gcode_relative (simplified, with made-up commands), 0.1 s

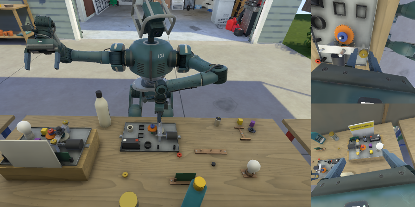R 426 -467 408, 72 7 -69, 10 -100 0, 110. L 382 58 78, 0 0 -100, -99 13 0, 31. Base. Camera 1108 22 743, -79 1 -61, 0 100 2

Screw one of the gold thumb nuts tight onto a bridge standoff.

T2 G91 G1 X0.0 Y0.0 Z0.0 A0.1 B0.1 C11.6 S31.4
